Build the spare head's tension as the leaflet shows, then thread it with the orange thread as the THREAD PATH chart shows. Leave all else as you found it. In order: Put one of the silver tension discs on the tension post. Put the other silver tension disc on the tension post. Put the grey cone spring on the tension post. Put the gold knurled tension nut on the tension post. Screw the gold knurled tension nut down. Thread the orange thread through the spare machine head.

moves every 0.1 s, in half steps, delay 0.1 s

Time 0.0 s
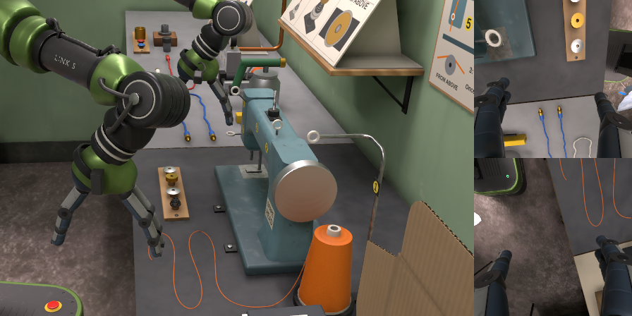C526 R459631431500600500600500495126t500425646i512574647m488574647e405551473 L484632559500600500400500505126t500575645i512426647m488426647e428538585

R498498502 L496498502
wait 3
L496496502
hold
hold
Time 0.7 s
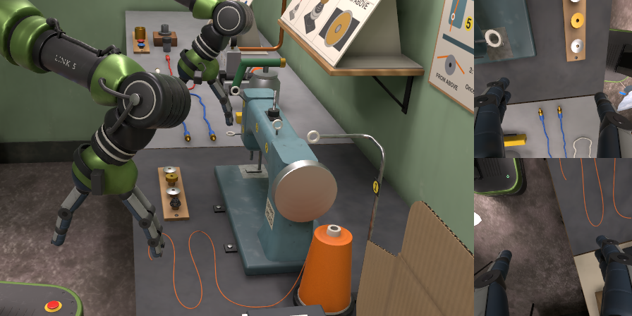C526 R459631431500600500600500495126t500425646i512574647m488574647e405551473 L484631559500600500400500505126t500575645i512426647m488426647e429538585

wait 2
R499496504500500498500t500501500i500499500m500499500 L497498504500498500500t500499500i500501500m500501500
R506494519505494489500t500509500i500491500m500491500 L493502509500484500500t500491500i500509500m500509500
R513492539507490479500t500512500i500488500m500488500 L492506513500470502500t500488500i500512500m500512500
R519488552510486470500t500511499i500489499m500489499 L488510518500458502500t500489500i500511500m500511500
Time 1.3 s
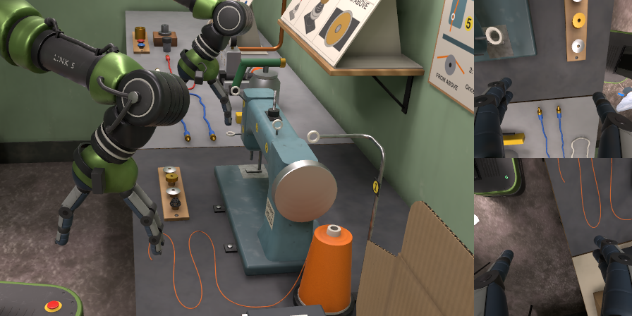C526 R460631433505600502600495498115t500433646i512565647m488565647e402553474 L484632559499600501400499497116t500567646i512434647m488434647e428539587

R521486558512484468500t500510499i500490499m500490499 L488510520500454502500t500489500i500511500m500511500
R524482560514482468500t500511500i500489500m500489500 L487510522502452500500t500489500i500511500m500511500
R524482562516482468500t500512500i500488500m500488500 L486508520502452500500t500489500i500511500m500511500
R524480564516482468500t500512500i500488500m500488500 L484508520502452500500t500489500i500511500m500511500
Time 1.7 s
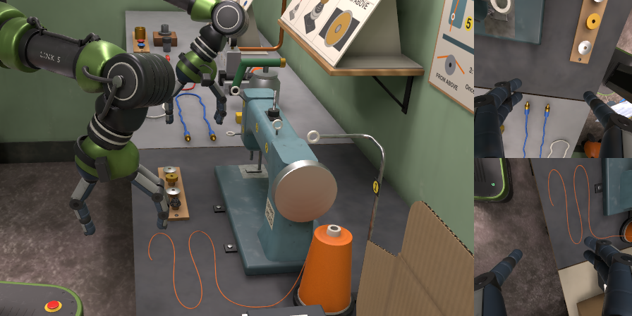C526 R465628444523597511597476507088t500447646i512552647m488552647e394558480 L482634563498600501405499469089t500554646i512448647m488448647e424544591

R522480566516484468500t500512500i500488500m500488500 L485506522500454500500t500489497i500511496m500511496
R523476568516484468500t500512500i500488500m500488500 L483506522500454500500t500489492i500511491m500511491
R523474570518484468500t500512500i500488500m500488500 L483504522500454500500t500488486i500513485m500513485
R525472571518484469500t500512500i500488500m500488500 L481504523500452500500t500488487i500512488m500512488
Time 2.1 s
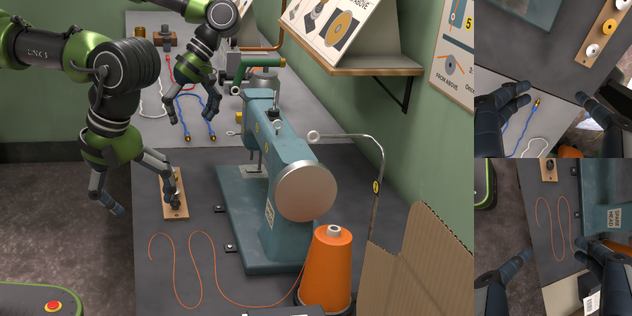C526 R470624457540588525589455513055t500463646i512536647m488536647e387562485 L479635566497600502419499441054t500537636i512466635m488466635e417550596

R525470573520484469500t500512500i500488500m500488500 L481502523500452500500t500489491i500509492m500509492
R523468574521482471500t500505500i500496500m500496500 L481502523500452498500t500495498i500503499m500503499
R524466576520482469500t500509498i500493499m500493499 L481502523500454498500t500500498i500500499m500500499
R524466578521484471500t500503500i500497500m500497500 L479502523500454498500t500495498i500504499m500504499
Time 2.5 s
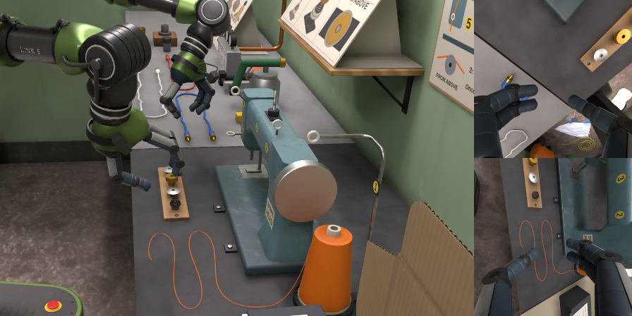C526 R475619468550578538579441515039t500472645i512528646m488528646e383563488 L477636570498600501436499423042t500530630i512471631m488471631e408556600

R524464580520484469500t500504500i500495500m500495500 L479500525500454498500t500498499i500502499m500502499
R524462582521484471500t500510497i500492498m500492498 L479500525500452498500
R524462582523484471500t500501500i500498500m500498500 L479498525502452498500
R525460584523484471500t500507498i500494499m500494499 L477498525500452498500
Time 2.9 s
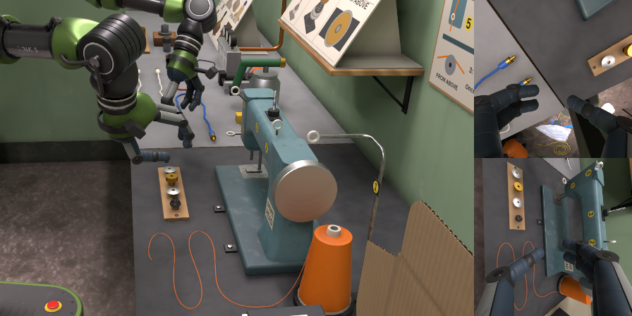C526 R479613482558563552567427514024t500480644i512521645m488521645e379564490 L473636574498600501461500408037t500528629i512473630m488473630e398561604

R525460584523486471500t500496502i500502501m500502501 L477498523500454498500
R525460584523486471500 L477500523500454498500
R525460584523486471500 L477498523500454498500
R525460584523486471500 L477498525500454498500
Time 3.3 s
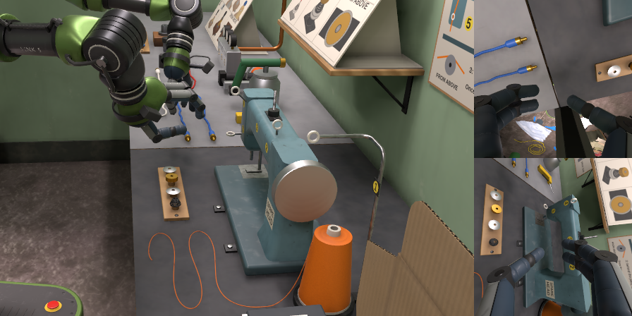C526 R484606497562545564552415509028t500477645i512522646m488522646e377565493 L470636578499600501488500401038t500528629i512473630m488473630e388564606

R525460584523486471500 L477498525500454498500
R525462584522486469500 L477500523500452498500
R525462584522486469500 L479500523500452498500
R524464582520486469500 L479500523500452498500
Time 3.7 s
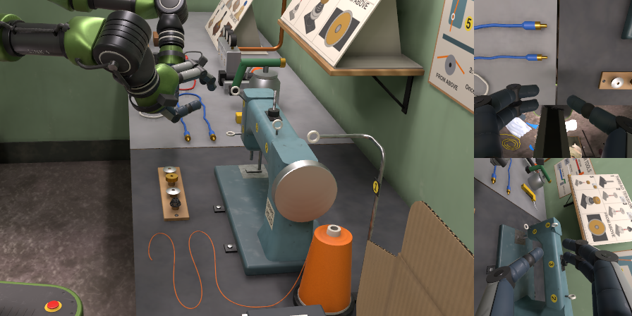C526 R489598514562522575534406500029t500476645i512523646m488523646e377565494 L466636582500600500520500402038t500528629i512473630m488473630e379566608

R526466577521486471500 L479498523500456498500
R520472564517488476500 L482498518500464500500
R514480547512492482500 L488498514500474500500
R507488525507496489500 L493500507500484500500
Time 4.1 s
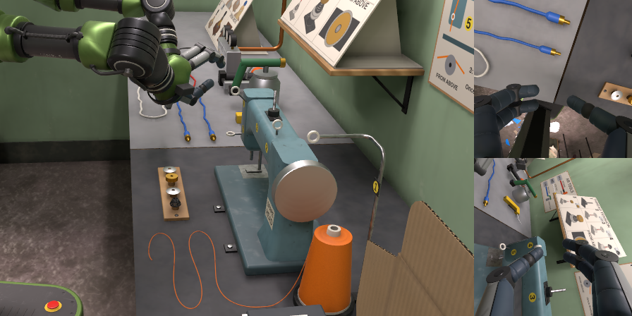C526 R493594524559508580522403493029t500476645i512523646m488523646e379565495 L463636585500600500538500408038t500528629i512473630m488473630e372567609

L495500505
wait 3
R498498500
hold
R496496500 L496498500
hold
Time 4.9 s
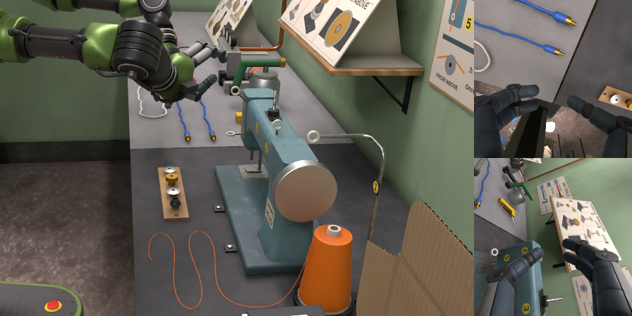C526 R493593525559505581520402492029t500476645i512523646m488523646e379565495 L463636585500600500541500409038t500528629i512473630m488473630e371567609

hold
hold
hold
R498502500 L498502500
R498510500e504510500 L498510500e502512500
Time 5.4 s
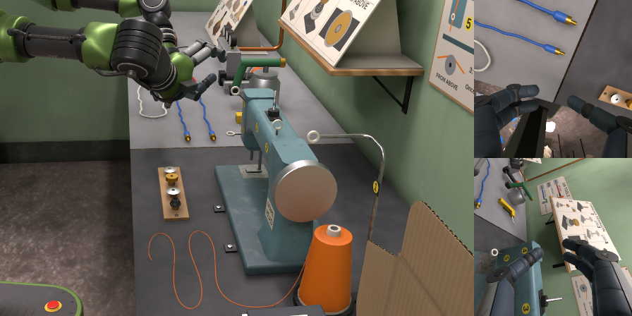C526 R493593525559505581520402492029t500476645i512523646m488523646e379565495 L463636585500600500541500409038t500528629i512473630m488473630e370567609

R498516500e504518500 L498518500e502518500
R498514500e504518500 L498516500e500520500
hold
hold
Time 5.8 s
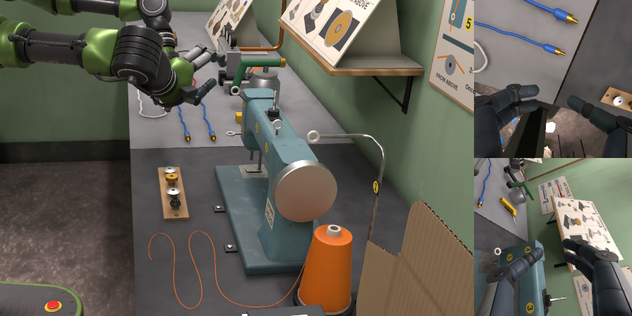C526 R493595525559505581520402492029t500476645i512523646m488523646e379567495 L463639585500600500541500409038t500528629i512473630m488473630e370569609

hold
hold
B500497501
B501489505
B503478509
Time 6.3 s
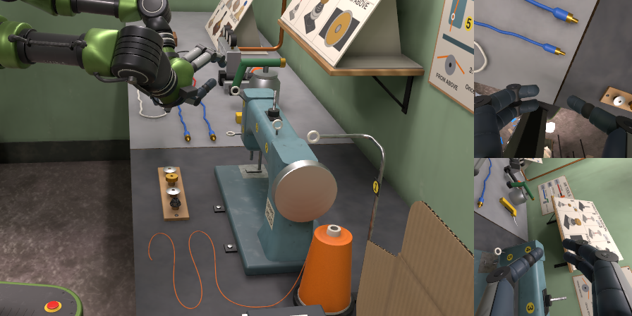C526 R493595525558505581520402492029t500476645i512523646m488523646e380567493 L462639585500600500542500409038t500528629i512473630m488473630e370569607

B504467513
B505458517
B506450521
B507443524
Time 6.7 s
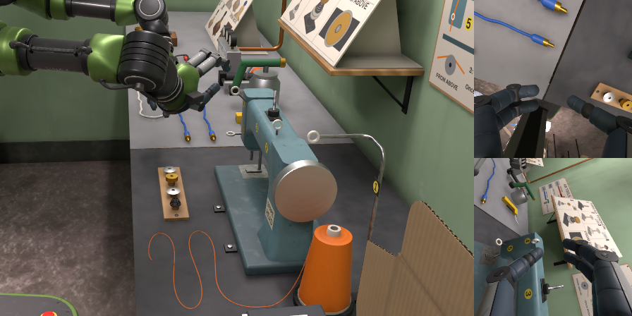C526 R496595515554505584520402493029t500476645i512523646m488523646e384567478 L462639573500600500546500411038t500528629i512473630m488473630e369569591

B508439525
B509437526
B509437526
B508439525
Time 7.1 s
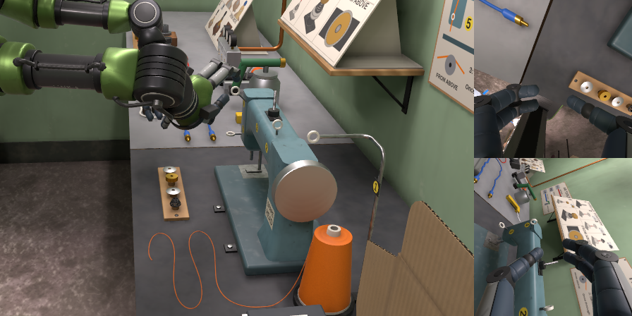C526 R502595500548505588521402494029t500476645i512523646m488523646e393567455 L463639555500600500553500415038t500528629i512473630m488473630e369569566

B507443524
R496498502 B506449522
B505456518
B504465514
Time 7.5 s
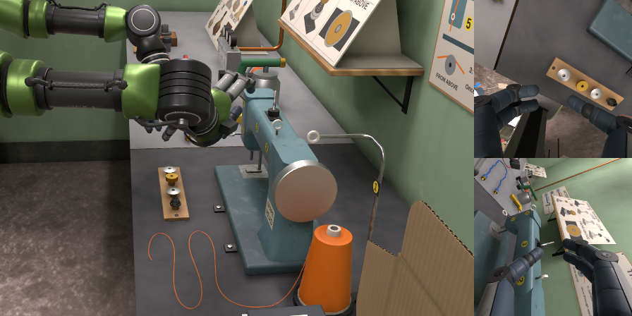C526 R507595487542505591521402495029t500476645i512523646m488523646e401567436 L465639540500600500558500419038t500528629i512473630m488473630e370569546

B503475510
B502486506
hold
hold
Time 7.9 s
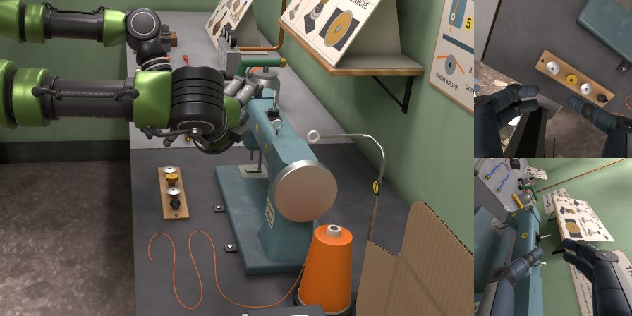C526 R509595483540505592521402496029t500476645i512523646m488523646e404567430 L466639536500600500560500420038t500528629i512473630m488473630e371569539

hold
hold
hold
hold
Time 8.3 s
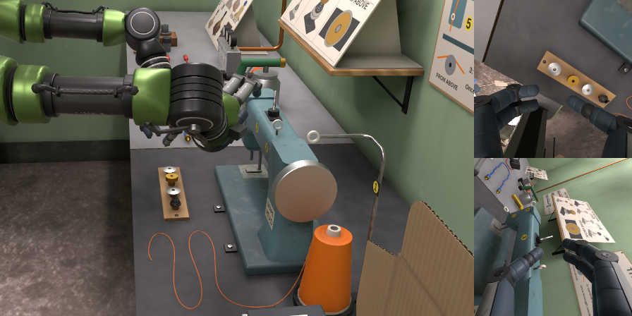C526 R508595484540505591521402496029t500476645i512523646m488523646e404567430 L466639537500600500560500420038t500528629i512473630m488473630e371569539

L508524503500484500500
L515550510500468500500
L520570516500456500500
L520572518502456498500
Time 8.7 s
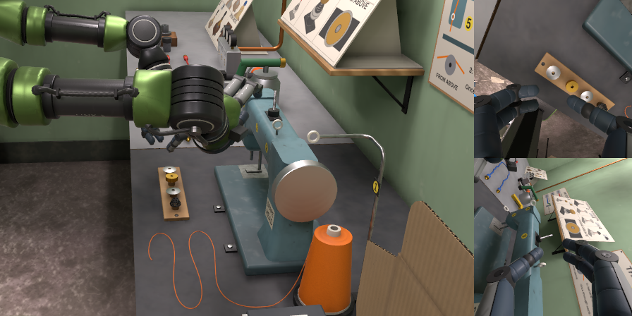C526 R509595484540505591521402496029t500476645i512523646m488523646e404567430 L468645537499600500571500429038t500528629i512473630m488473630e373569539

L516566514502464498500
L511556509502474498500
L506540503500484498500
L502526500
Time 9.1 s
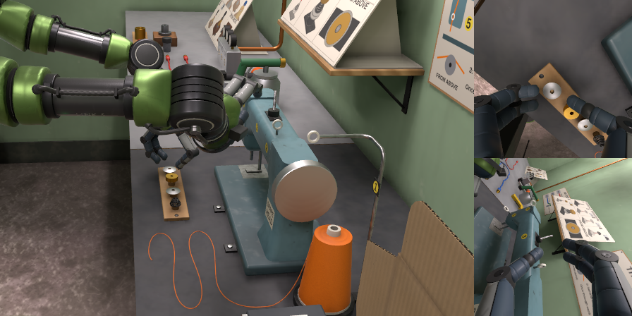C526 R509595484540505591521402496029t500476645i512523646m488523646e404567430 L471656539500600500582500443038t500528629i512473630m488473630e376569540

hold
L498504500
hold
hold
hold
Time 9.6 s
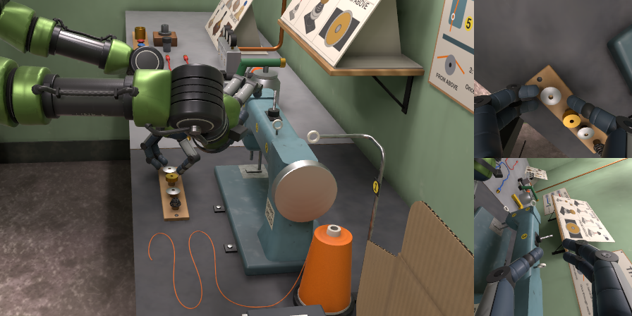C526 R509595484540505591521402496029t500476645i512523646m488523646e404567430 L471658539500600500583500444038t500528629i512473630m488473630e377569540

Lt500496500i500504500m500504500
Lt500495500i500505500m500505500
Lt500495500
Lt500495500i500505500m500505500
Lt500495500i500505500m500505500
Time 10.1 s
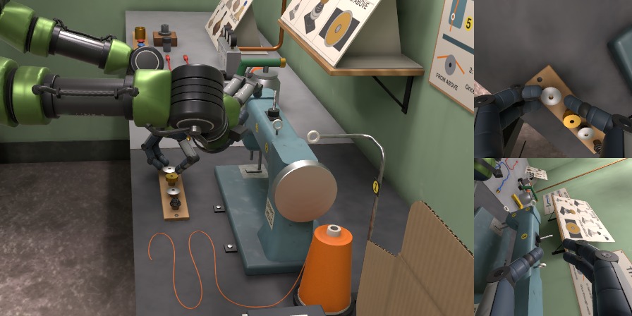C526 R509595484540505591521402496029t500476645i512523646m488523646e404567430 L471658539500600500583500444027t500522629i512478630m488478630e377569540

Lt500495500i500505500m500505500
Lt500495500i500505500m500505500
Lt500495500i500499500m500505500
Lt500495500m500499500
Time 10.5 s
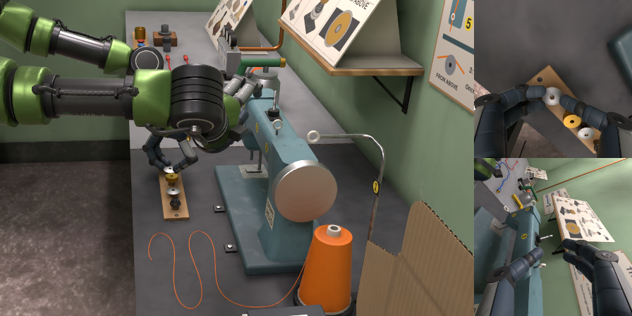C526 R509595484540505591521402496029t500476645i512523646m488523646e404567430 L471658540500600500583500444016t500516629i512482631m488483631e377569540

Lt500495500
Lt500495500
Lt500495500
Lt500495500
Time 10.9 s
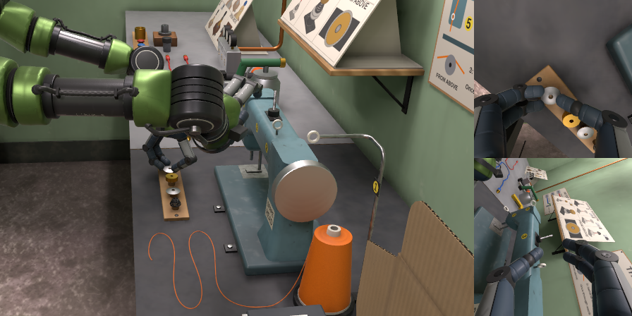C526 R509595484540505591521402496029t500476645i512523646m488523646e404567430 L471657539500600500583500444015t500512630i512480631m488481631e377569540

Lt500494500
Lt500494499m500501500
Lt500497497i500502499m500502499
Lt500496496i500504498m500504498
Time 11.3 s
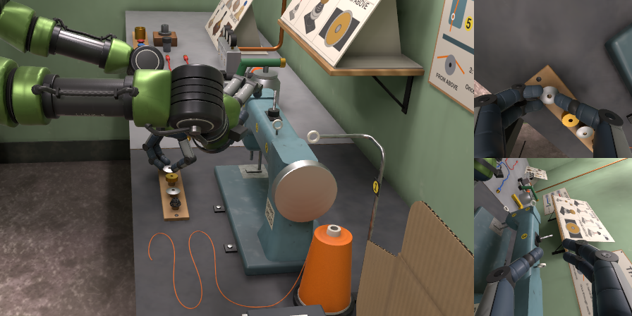C526 R509595484540505591521402496029t500476645i512523646m488523646e404567430 L471657539500600500583500444014t500510631i512478631m488479631e377569540

hold
hold
hold
L496490500
L498478498
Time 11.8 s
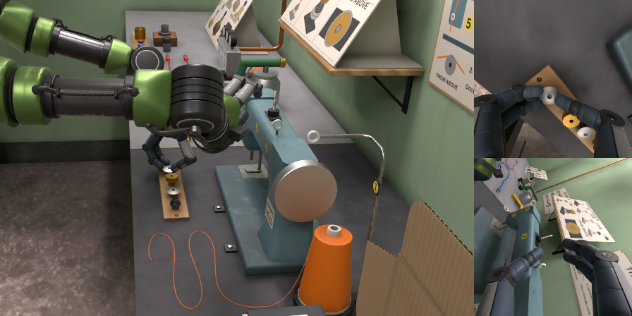C526 R509595484540505591521402496029t500476645i512523646m488523646e404567430 L471657539500600500583500444014t500511630i512479631m488480631e377569540

L501450490500504500500
L503422477500508500500
L508396467500512500500
L509384461500516502500
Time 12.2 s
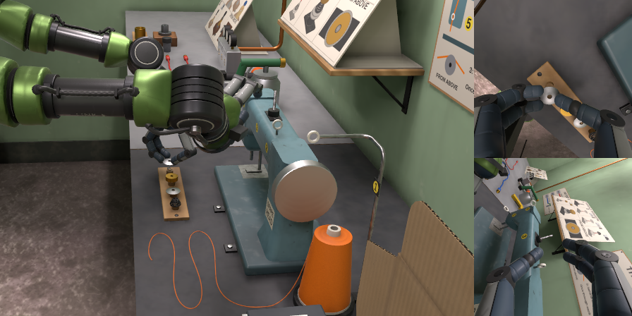C526 R509595484540505591521402496029t500476645i512523646m488523646e404567430 L472646536500600500581500441014t500511630i512479630m488480631e374569539

L517378460500516502500
L525378459500516500500
L536380463500516500500
L546382466500516500500
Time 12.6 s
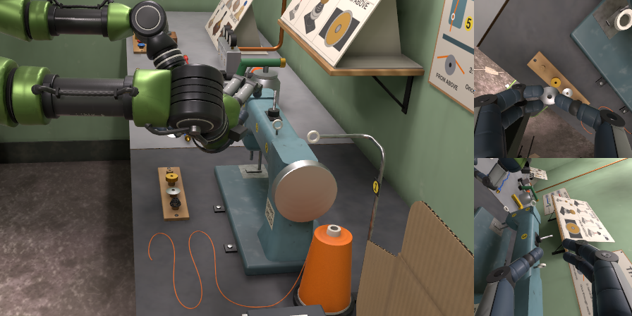C526 R509595484540505591521402496029t500476645i512523646m488523646e404567430 L476625529500600500575500433014t500511630i512479630m488480631e376569539

L555386471500516502500
L561390472500514502500
L567392473500514500500
L569394473498514500500
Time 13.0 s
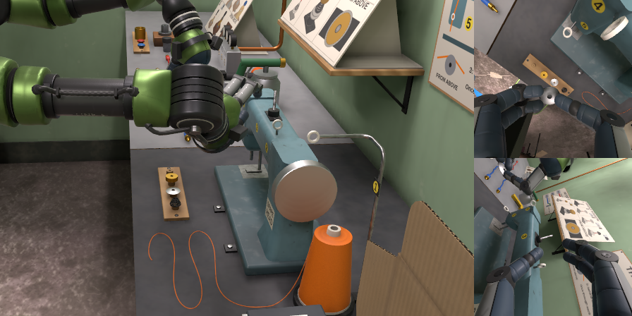C526 R509595484540505591521402496029t500476645i512523646m488523646e404567430 L487606525500600501568501427014t500511630i512479630m488480631e389566538

L573402471498514500500
L576414466500512500500
L580436460500510500500
L583458453500510500500
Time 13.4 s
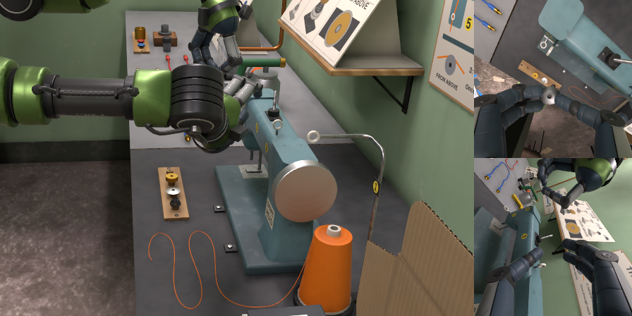C526 R509595484540505591521402496029t500476645i512523646m488523646e404567430 L498592520500600501563501423014t500511630i512479630m488480631e406560536

L582482447
L578502448500506500500
L571518453
L560526464500504498500
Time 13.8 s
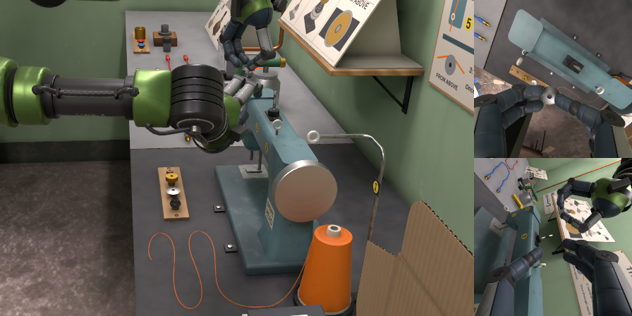C526 R509595484540505591521402496029t500476645i512523646m488523646e404567430 L513590511499600501560501420014t500511630i512479630m488480631e420552533

L542528479
L523526493
L508518503
L502510504
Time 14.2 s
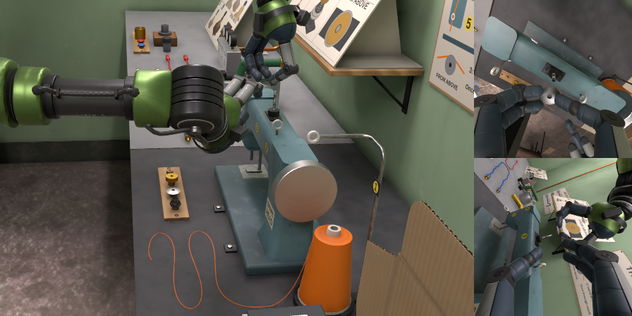C526 R509595484540505591521402496029t500476645i512523646m488523646e404567430 L520595507499600501559501419014t500511630i512479630m488480631e424548532

hold
L498502502
hold
hold
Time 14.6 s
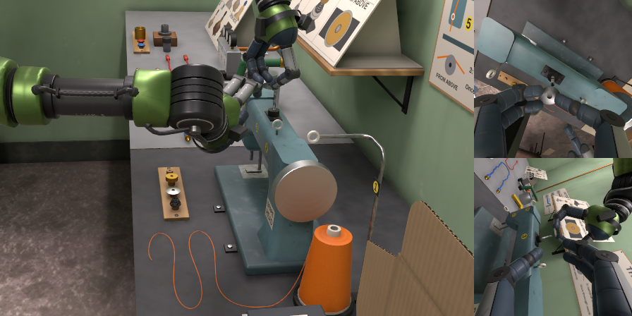C526 R509595484540505591521402496029t500476645i512523646m488523646e404567430 L521596508500600501559501419014t500511630i512479630m488480631e424548532

hold
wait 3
L496496502
hold
hold
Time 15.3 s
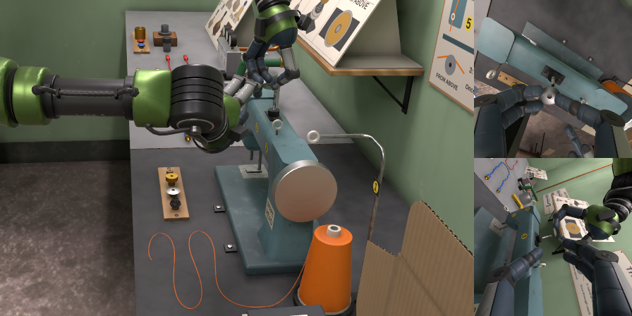C526 R509595484540505591521402496029t500476645i512523646m488523646e404567430 L520596508500600501559501419014t500511630i512479630m488480631e424549532

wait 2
L500500502
L505502505
L507502507
L509500509
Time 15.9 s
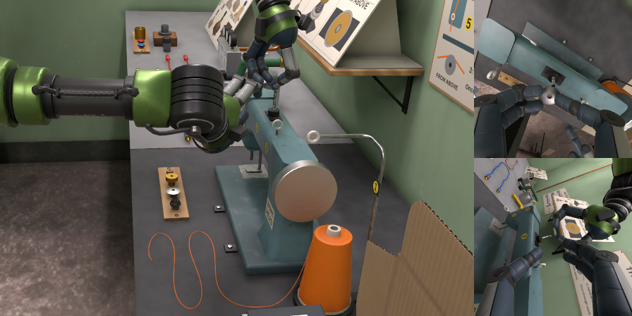C526 R509595484540505591521402496029t500476645i512523646m488523646e404567430 L521596509500600501559501419014t500511630i512479630m488480631e425548532

L509500509
L507502509
L505502505
L500504504
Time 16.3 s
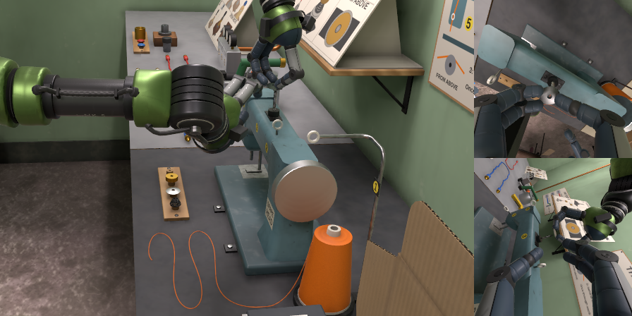C526 R509595484540505591521402496029t500476645i512523646m488523646e404567430 L523596510500600501559501419014t500511630i512479630m488480631e427547532

L498506502
L498508500
L498510500
L496512500
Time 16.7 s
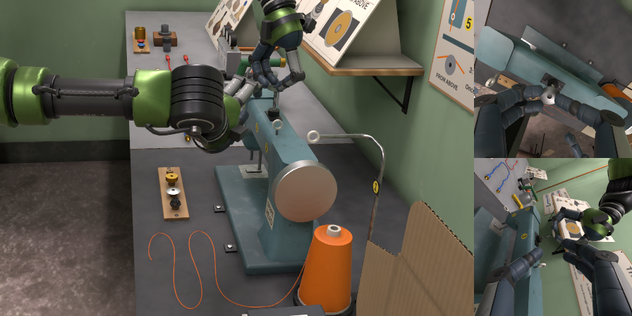C526 R509595484540505591521402496029t500476645i512523646m488523646e404567430 L523598510500600501559500419014t500510629i512479631m488480631e427547532

L496516500
L496498502
hold
hold
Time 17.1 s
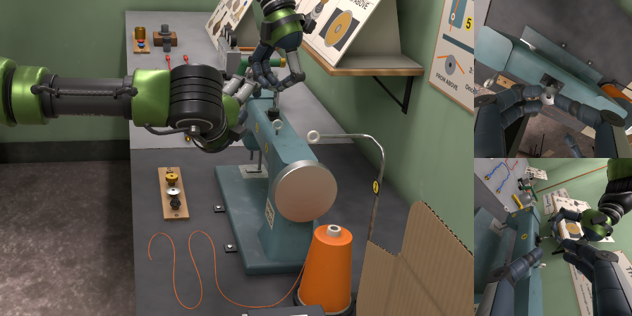C526 R509595484540505591521402496029t500476645i512523646m488523646e404567430 L523598510500600501559500419014t500510629i512478631m488479631e427547533

hold
hold
hold
L494492501
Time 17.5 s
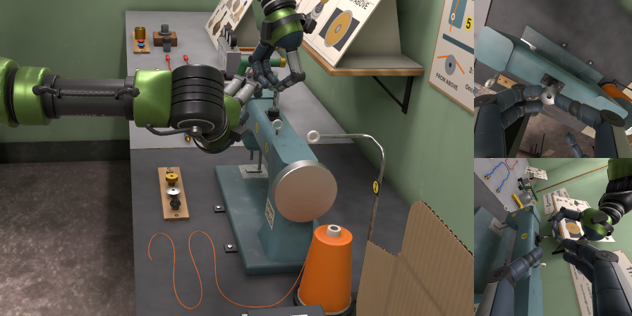C526 R509595484540505591521402496029t500476645i512523646m488523646e404568430 L523598510500600501559501419014t500510629i512478631m488479631e427547533

L494488499
L489486493
L483492490
L480496488
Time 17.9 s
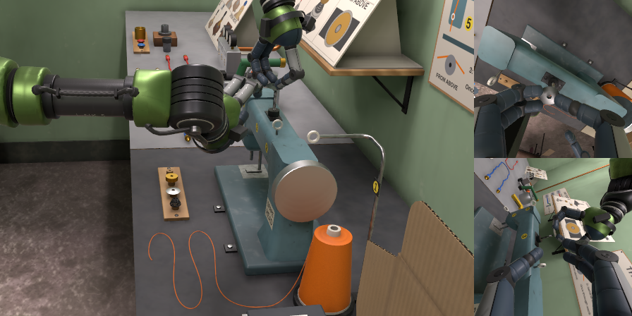C526 R509595484540505591521402496029t500476645i512523646m488523646e404567430 L522596510500600501559501419014t500510629i512478631m488479631e425548532

L483496490
L489496493
hold
L496500499
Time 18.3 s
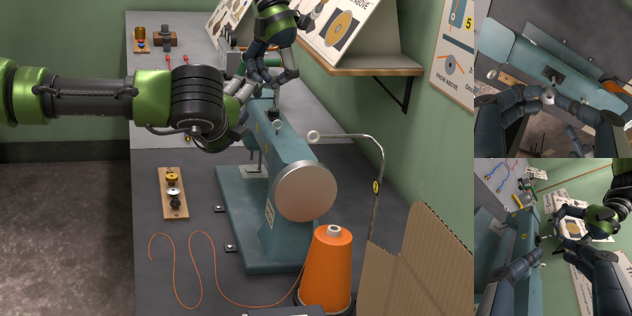C526 R509595484540505591521402496029t500476645i512523646m488523646e404567430 L520596508500600501559501419014t500510629i512479631m488479631e424549532

hold
L496498500
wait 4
L500500504
L505500505
